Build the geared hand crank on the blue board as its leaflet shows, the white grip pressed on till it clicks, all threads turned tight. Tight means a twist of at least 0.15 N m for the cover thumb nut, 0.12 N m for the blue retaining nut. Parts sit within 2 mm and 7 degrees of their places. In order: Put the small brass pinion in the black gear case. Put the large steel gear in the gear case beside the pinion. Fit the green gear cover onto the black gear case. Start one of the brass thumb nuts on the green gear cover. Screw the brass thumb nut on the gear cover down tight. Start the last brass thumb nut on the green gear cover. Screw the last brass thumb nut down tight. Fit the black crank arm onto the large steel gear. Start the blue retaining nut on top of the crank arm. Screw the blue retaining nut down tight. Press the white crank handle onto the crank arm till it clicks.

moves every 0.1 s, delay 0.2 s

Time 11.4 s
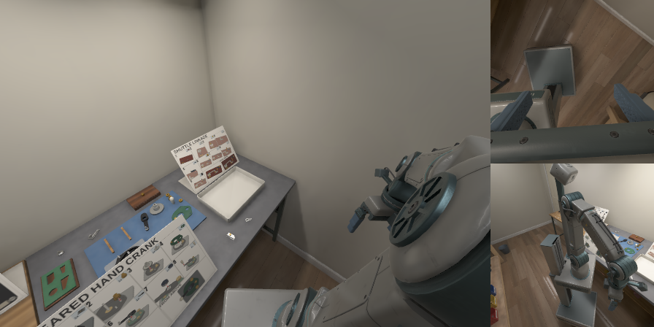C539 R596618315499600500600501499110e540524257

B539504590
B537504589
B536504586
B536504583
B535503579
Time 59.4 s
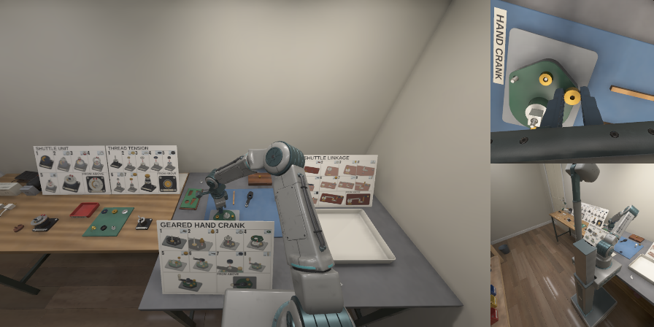C539 R469687379499600500474500596021e530574344

R503498499500564499500
R503498499500563500500
R503498499500563500500
R503498499499564500500
R502498499499564500500e483493489
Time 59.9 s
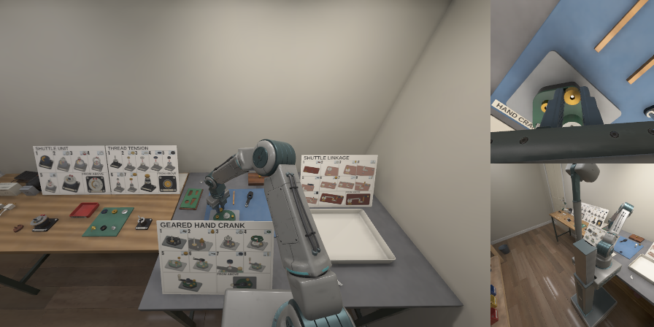C539 R469687379500600500574500568021e521568338

R502498498500564500500
R502498498500564500500
R502497499500564500500
R501497499500563501500
R501497499500563501500
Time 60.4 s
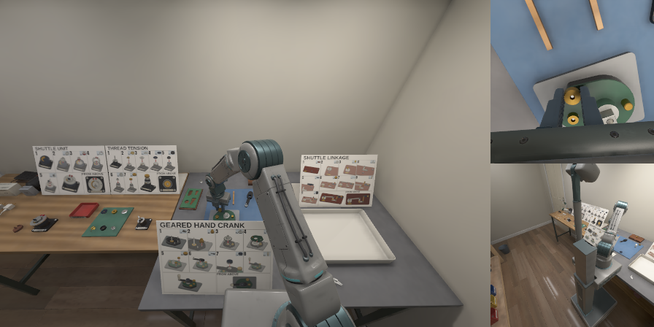C539 R469687379500600500590500456021e509565332

R501497499500564501500e482497489
R501497499500564500500
R500497500500564500500
R500497500500563500500
R500497500500563501500
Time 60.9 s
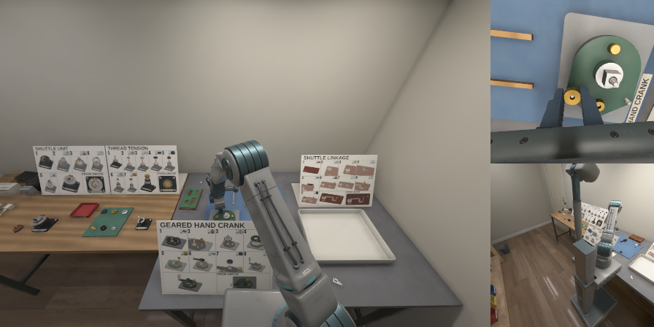C539 R469687379500600500502500400021e499564326

R500497500501563501500
R500497501501551500500e479503485
R500496501501527500500
R500496501501508500500
hold
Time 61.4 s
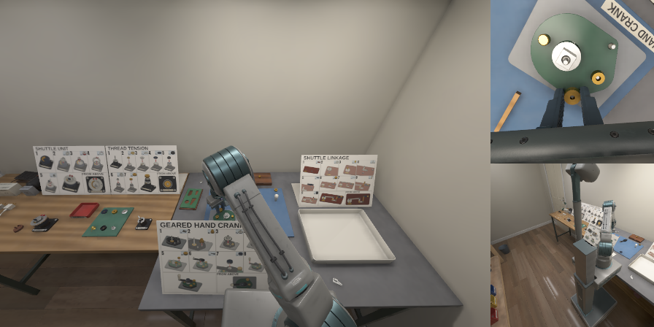C539 R469687379500600500418500443021e490565320

hold
R500496501500499500510
R500496501500499500508
hold
R501501499
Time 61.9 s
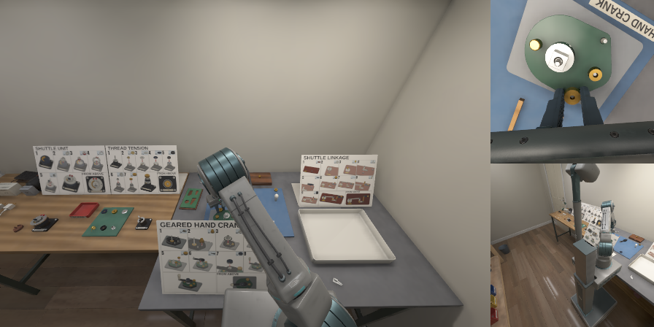C539 R469686379500600500416500446031e490565320

R501502499500495500500
R501501499500476500500
R501500500500454500500
R501500500500440499500
R500500500500437499500
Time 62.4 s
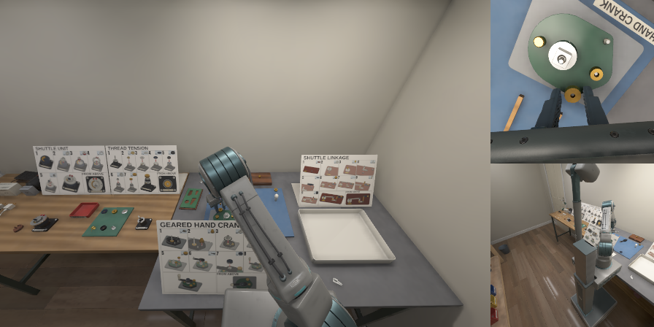C539 R469686379500600500423500436029e491565320

R500500500500437500500
R500500501500437500500
R501500500500437500500
R500500500500437499500
R500500500500437499500
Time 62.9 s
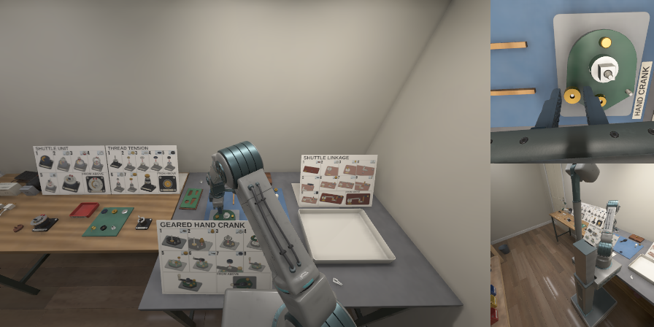C539 R469686379500600500518500402029e500564326

R500500500500437500500e522503514
R501500500499437500500
R501500500500438499500
R500501500500438499500
R500501499500437499500
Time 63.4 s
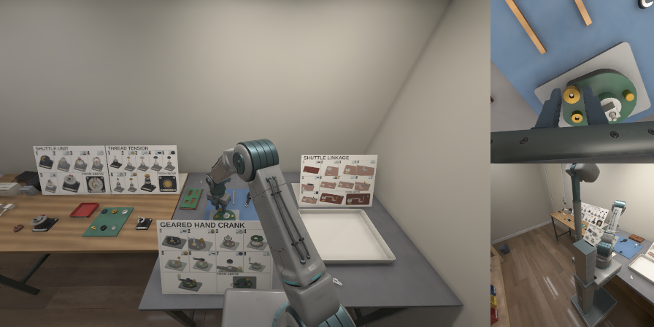C539 R469686379500600500596500470029e510564332

R501501500499437499500
R501500500499437500500e523509513
R500500500499437500500
R500500500500437500500
R500500500500437499500
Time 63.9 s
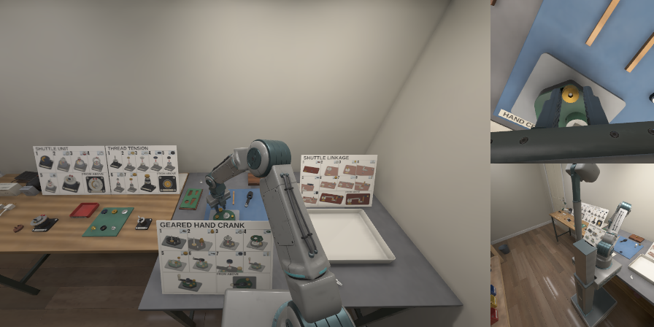C539 R469686379500600500563500578029e522569339

R500501499500437499500
R500501500500437500500e520513511
R501501499500437500500
R501500500500438500500
R500500500500437499500
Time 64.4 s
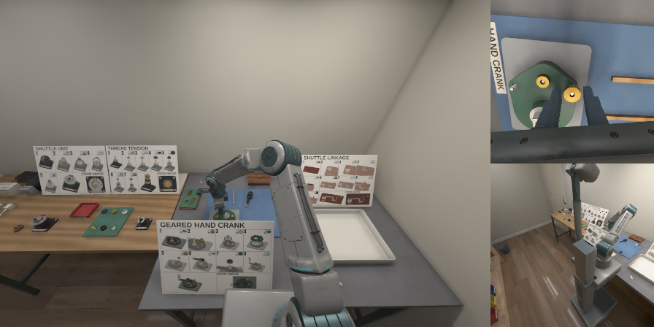C539 R469687379500600500460500592029e531574344

R499500500500437499500e517516509
R500500500500437499500
R501501500499437500500
R500500500499437500500
R500501499500437500500
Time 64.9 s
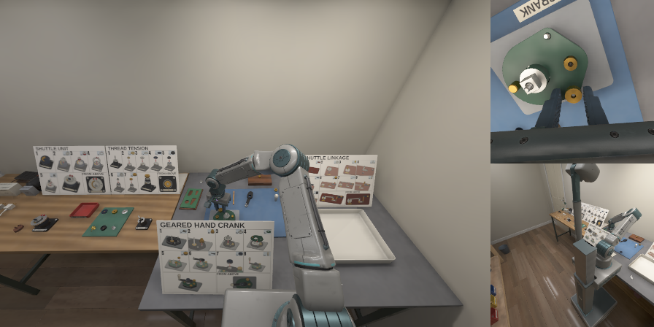C539 R469686379500600501400500508029e538582348

R500500499500441500500e511515506
R500500499500461499500
R500500500500484500500
R500500500500497500500
hold
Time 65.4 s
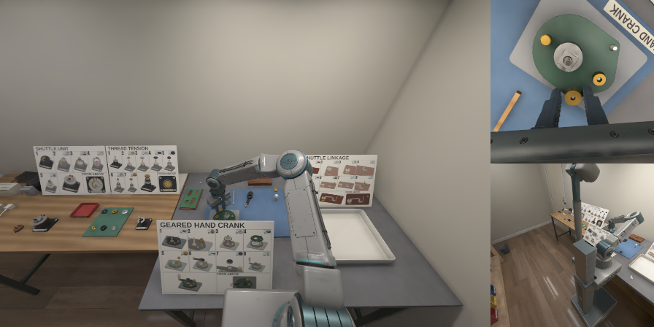C539 R469687379500600500429500430029e542587351

hold
R500500500500500500471
R500500500
hold
hold
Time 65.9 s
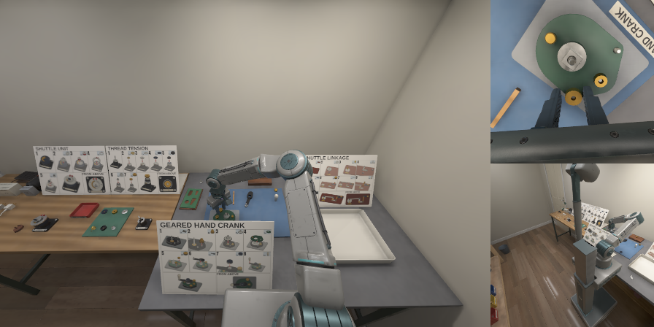C539 R469687379500600500431500428022e542587351

R501500501500513500500
R501500501500536500500
R501500501501554500500
R501500501501561500500e490486494
R501500502501562500500
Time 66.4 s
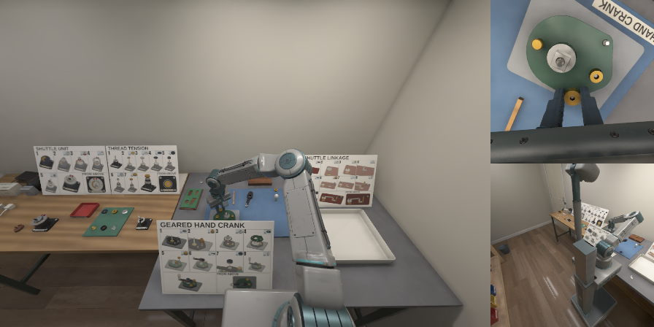C539 R469687379500600500408500460021e540584350

R502499502500563500500
R502499502501563500500
R503499502501563500500
R504499502501562500500e487486492
R504499502501563500500
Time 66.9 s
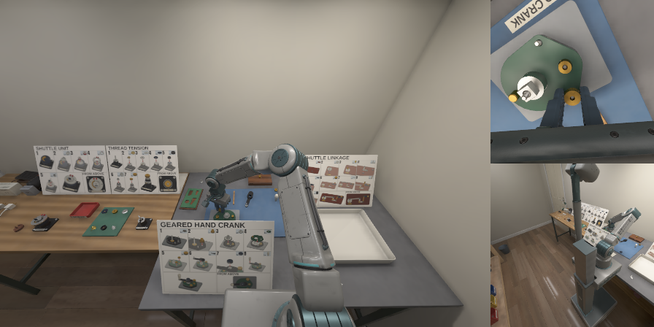C539 R469687379500600500414500551021e535579347

R504499502500563500500
R505499501500563500500
R505499501500562499500
R505498500500562499500
R505498500500563499500
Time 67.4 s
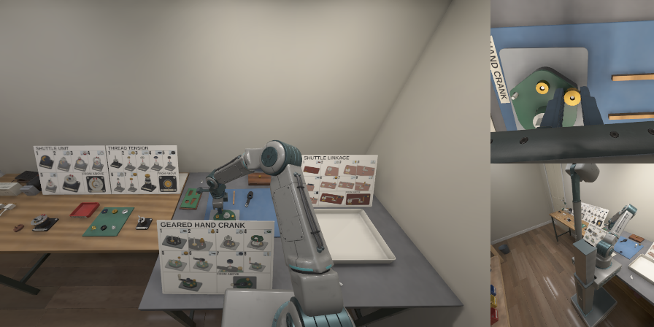C539 R469687379499600500513500599021e526571342

R505498500500563499500e482490489
R504498499500563499500e483492490
R504498499499562499500e482492489
R504498499499562500500e480492488
R504498499500562500500e480492488
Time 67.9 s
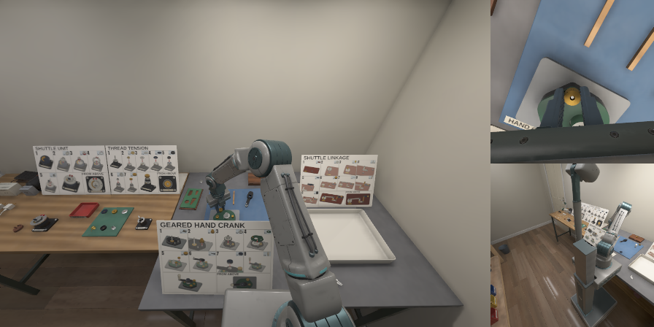C539 R469687379500600500588500547021e519568337

R503498499500563500500e481493488
R503497499500563500500
R502497499500563500500
R502497499500562500500
R502497499500562501500
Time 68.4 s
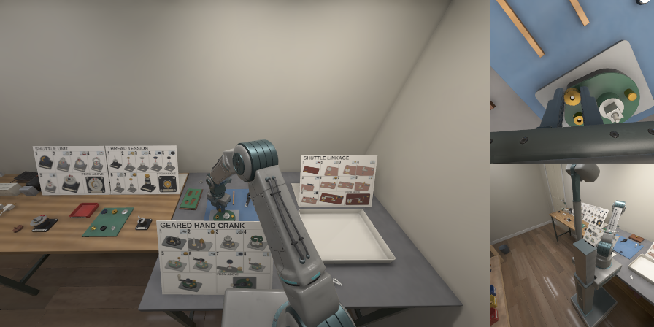C539 R469687379500600500584500446021e509565332

R501497499500562501500
R501497500500563500500
R501497500500563500500
R500497501500562500500e483501488
R500497501501561500500
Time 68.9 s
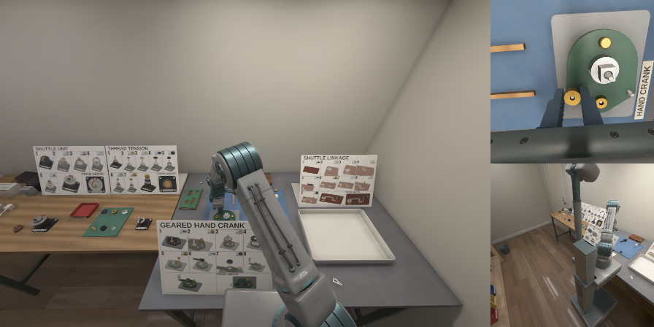C539 R469688379500600499494499400021e499564326

R500497501501549500500
R500497502501527500500
hold
hold
R501498501501507500500
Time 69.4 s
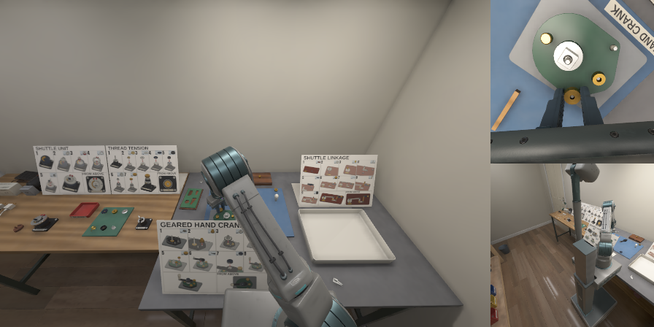C539 R469687379500600499427500432021e491565321

R501498501501512500500
R501498501501510500500
hold
hold
R501498501500500500515
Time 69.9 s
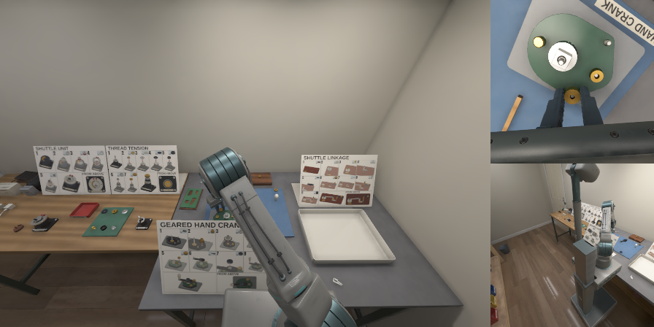C539 R469687379500600500419500441021e490565320

hold
hold
hold
R501499500
R503490501500497500500
